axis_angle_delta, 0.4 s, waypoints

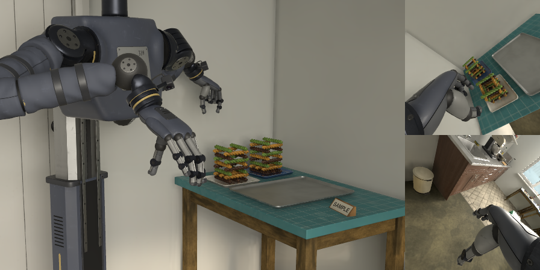R 490 -307 283, 0 0 -100, 100 0 0, 96, tips 15 -12 123, 21 106 124, 4 106 125, -13 107 122, -28 104 102. L -33 603 283, 0 0 -100, -39 -92 0, 28, tips 15 -17 124, 15 -77 126, 7 -44 74, -10 -40 66, -21 -39 59. Base. Camera 1151 -1181 541, -56 81 -16, 82 57 0

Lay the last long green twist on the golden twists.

done
